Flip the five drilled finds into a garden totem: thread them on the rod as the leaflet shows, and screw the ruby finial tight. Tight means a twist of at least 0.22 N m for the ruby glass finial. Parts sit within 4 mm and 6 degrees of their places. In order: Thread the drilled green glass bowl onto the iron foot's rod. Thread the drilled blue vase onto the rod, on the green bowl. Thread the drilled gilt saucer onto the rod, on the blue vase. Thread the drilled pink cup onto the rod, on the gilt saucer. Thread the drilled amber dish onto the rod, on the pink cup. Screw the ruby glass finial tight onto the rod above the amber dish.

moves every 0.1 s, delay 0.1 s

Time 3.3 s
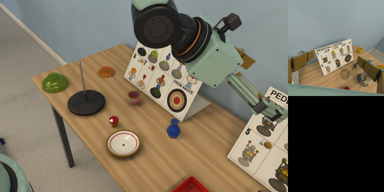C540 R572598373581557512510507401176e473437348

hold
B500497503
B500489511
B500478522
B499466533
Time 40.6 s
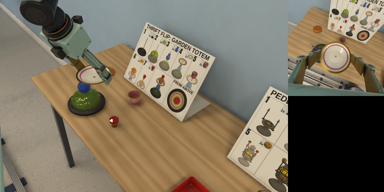C540 R451641453526590535581499441128e438461368

R473485538501499500500
R474492537
R478496532
R482500525
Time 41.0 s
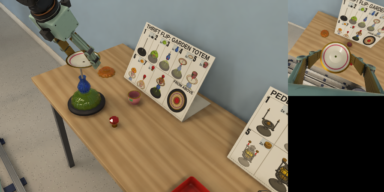C540 R439635469526590534581498442128e432464370

R488502518
R494501511
R498501504
R500500501501499501500
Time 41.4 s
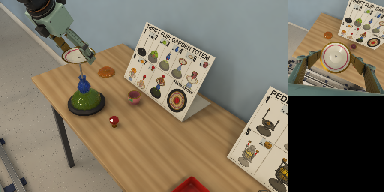C540 R434636475526590535581499442128e428468373

hold
hold
hold
R499502499
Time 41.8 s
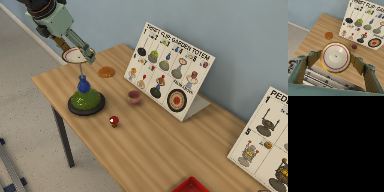C540 R434636476525590536582500443128e429467373

R499504499
R499505499
R500505500
R500504500
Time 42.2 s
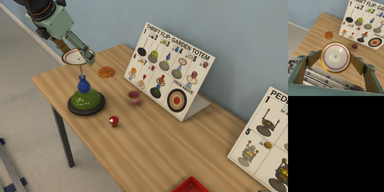C540 R434638475525590536582500443128e428468374

R500504500
R500503499
R500501500
hold
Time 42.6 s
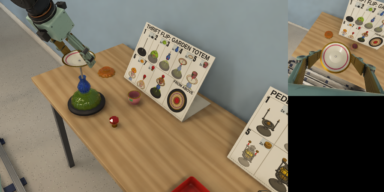C540 R434640475525590536582500443128e428469375

hold
R500503500
R500508500
R500517500
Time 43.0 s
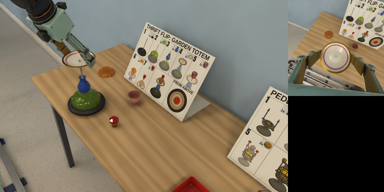C540 R434641475525590536582500443128e428470376

R500523500
R500526500
R500525500
R500522500
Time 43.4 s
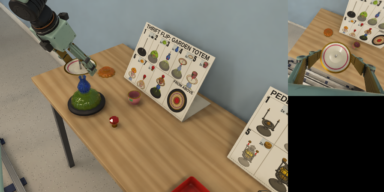C540 R434651475525590536582500442128e427475381

R500518500
R500511499
R500506500
hold
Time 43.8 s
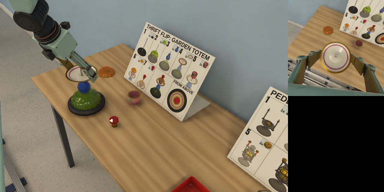C540 R434658475525590536582500443128e426481385

hold
R500501500500500500526
hold
hold
hold
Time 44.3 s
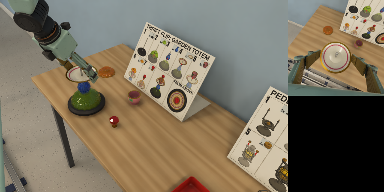C540 R434658475525590536582500443143e426481385

hold
hold
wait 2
R503494500
R508487500500500500497
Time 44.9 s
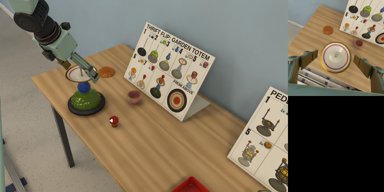C540 R434658475525590536582500443154e426481386

R517477500
R526470501500500500487
R536470501
R543477501501501499483
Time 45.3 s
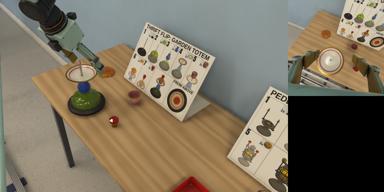C540 R443647476525589537582500443140e432475381

R548495502
R548513502501502498479
R545528503502502498500
R539535502503502498481
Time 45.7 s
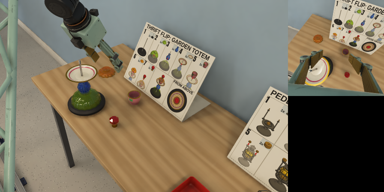C540 R464648477527589537581500441111e444472380

R536539501503501497500
R532542502502501497488
R527540501502501498500
R523536501
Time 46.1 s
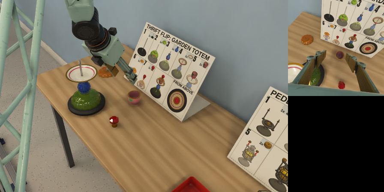C540 R479665477530587539580500440090e453484391

R518531501
R513524501
R508515500501501499500
R504509500
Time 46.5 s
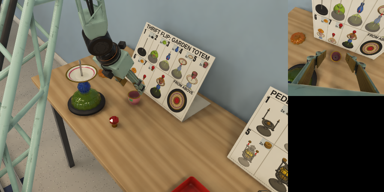C540 R487677478530587540580500440090e459494398

R501505500
hold
hold
hold
hold
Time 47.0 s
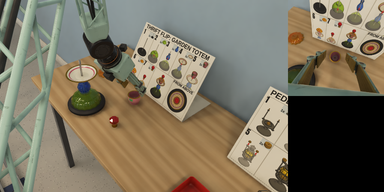C540 R488679478531586540579500439090e460497399

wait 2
R500504500500500500497
R501509500
R501514501
R500517501501499500496
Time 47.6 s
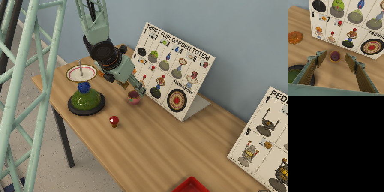C540 R488682478531586540579500439087e460498400

R499516500
R499513500500500500500
R499508500
R500506500
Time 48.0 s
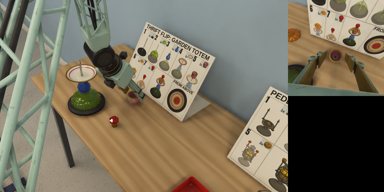C540 R488688478531586540580500440083e460504404

hold
hold
hold
R500500500500500500460
R500500500500500500460
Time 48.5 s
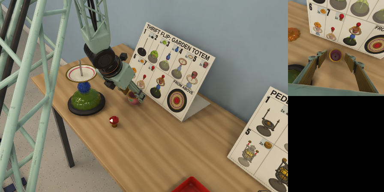C540 R488689478531586540580500440083e460505404

R499500500500500500460
R500500500500500500460
R500500500500500500460
R500500500500500500490
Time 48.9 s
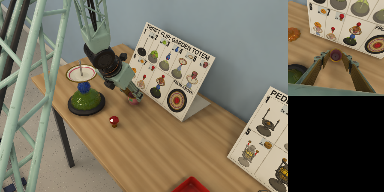C540 R488689478531586540580500440057e460505404

R500500500500500500490
R500500500500500500490
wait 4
R498494500
R496487500
R490476499
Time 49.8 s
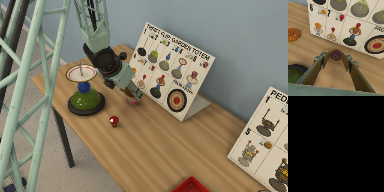C540 R487687478531586541580500440057e460504404

R483467499
R477459498
R474456497499500500500
R473457498
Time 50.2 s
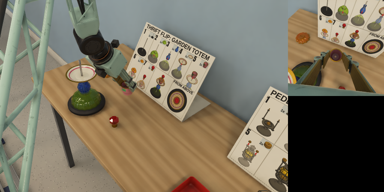C540 R479672477531586541580500440057e454493397

R472457498499499500500
R471457498
R470457498500499500500
R469458498
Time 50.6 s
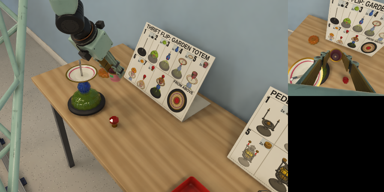C540 R466653476530586541581500441057e446478386

R468460499499499500500
R465462498499499500500
R462466498
R462473498
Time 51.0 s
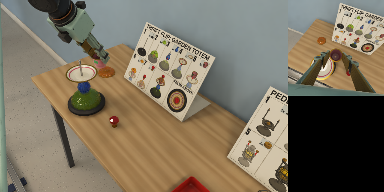C540 R452635475530586542582500442057e438467374

R464481498
R469490498500499500500
R475497499
R484501500
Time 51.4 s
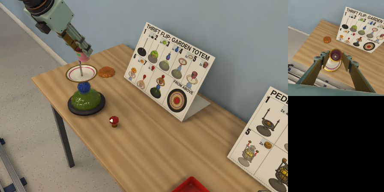C540 R437628474530586542582499442057e429463368

R490502500
hold
R499500500
hold
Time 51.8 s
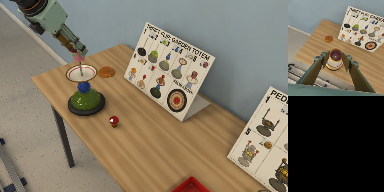C540 R433629474530586542582500443057e426463368

hold
R500501500
R499503500
R499505500
R500505499
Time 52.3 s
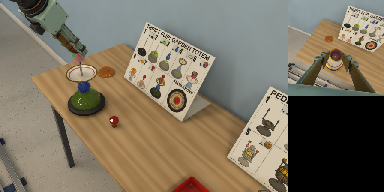C540 R433629474529586542582500443057e426463369

R500505499
R500505500
R500504500
hold
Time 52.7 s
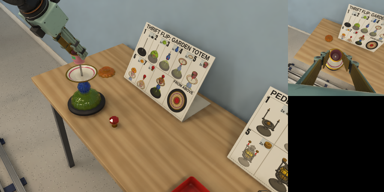C540 R433632474529586542582500443057e426465370

hold
hold
hold
R500503500
R500508500
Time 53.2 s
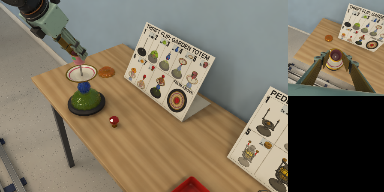C540 R433632474529586542582500443057e426465370

R500516500
R500521500
R500525500
R500524500
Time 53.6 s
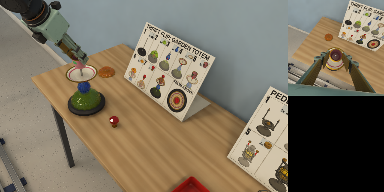C540 R433639474529586542582500443057e425469374

R500520500
R500516500
R500510500
R500506499
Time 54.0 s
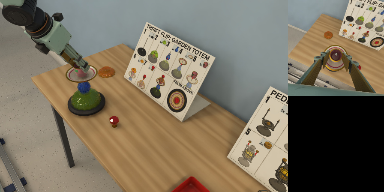C540 R433648474529586542582500443057e424474379

R500503499
hold
hold
R500501500500500500525
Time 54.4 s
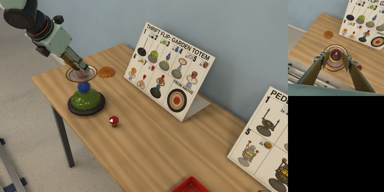C540 R433649474529586542582500443057e423475380

hold
hold
hold
hold
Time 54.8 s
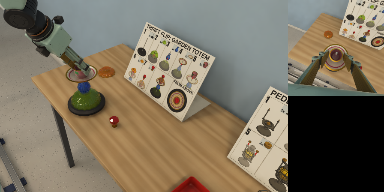C540 R433650474529586542582500443074e423476380

hold
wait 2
R500494501
R501487504
R503479513
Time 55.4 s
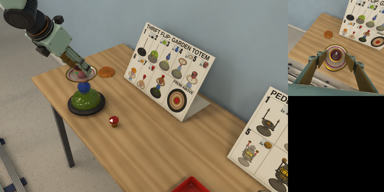C540 R433649474529586542582500443082e423475380

R505478526500499500500
R507486539500498500500
R508497548501497500497
R509509551501496500500
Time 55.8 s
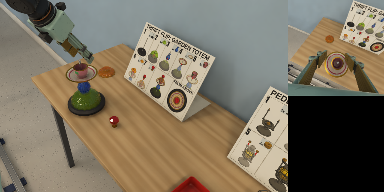C540 R435641485529586542583500444082e427474379

R511515550502495500496
R512521548504494499500
R512526545505494499500
R512531542505494499500
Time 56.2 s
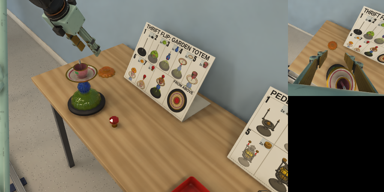C540 R439647506527586543586499449078e431487391

R513534539504494499497
R513537537504494499500
R513538535505495500500
R511536531504496500500
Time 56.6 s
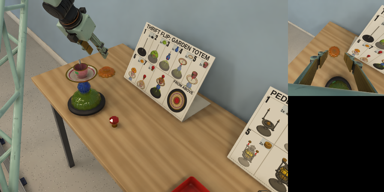C540 R445662523524585547590498456075e435504403

R510532526504497499500
R508525521
R506520516
R504514511502499500500
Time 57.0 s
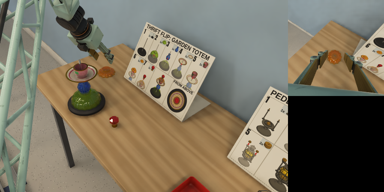C540 R449676534523584550591499459075e438520411

R502509507
R501504503
hold
hold
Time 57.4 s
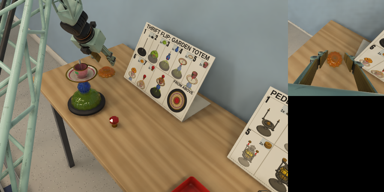C540 R450680537523583551592500460075e439525413

hold
hold
hold
hold
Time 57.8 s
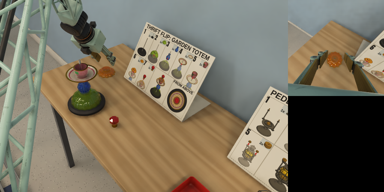C540 R450680537523583551592500460075e439524413

R500504500500500500497
R500509501500500500493
R500515501
R500517500
R500516500
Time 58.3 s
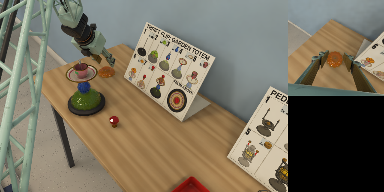C540 R450684537523583551592500460068e439527414

R499513501
R499508501
R500505500
hold
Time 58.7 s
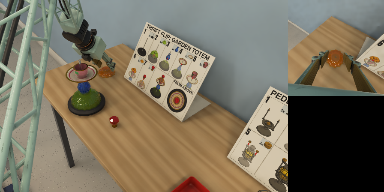C540 R450690537523583551592500460068e438532415

hold
hold
R500500500500500500460
R500501500500500500460
R500501500500500500460
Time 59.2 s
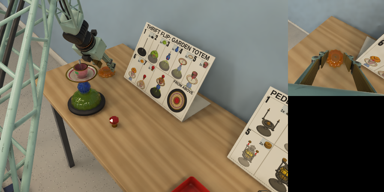C540 R450690537523583551592500460068e439532416

R500500500500500500460
R500499500500500500460
R500500500500500500490
R500500500500500500490
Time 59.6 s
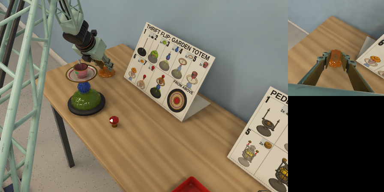C540 R450690537523583551592500460042e439532416

R500499500500500500490
hold
hold
R500500500
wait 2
R499495496
R498488492
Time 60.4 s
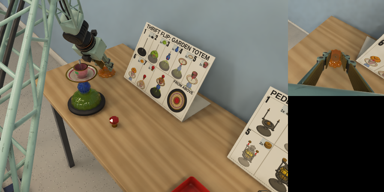C540 R450690537523583551592500460042e439532416

R496477485
R494468478
R493460473
R493458470
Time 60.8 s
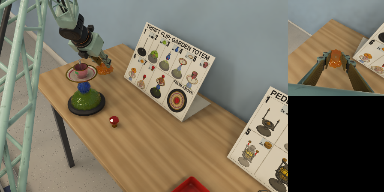C540 R448679530522582553592501461042e438521411

R493458469
R493457470498501500500
R494456470498502500500
R494457470
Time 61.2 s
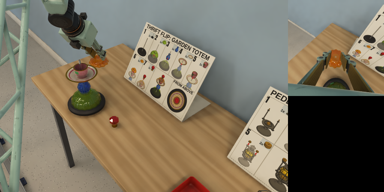C540 R445660518522582553592501460042e436501401

R493456471
R493457471
R493458469498502499500
R492461467
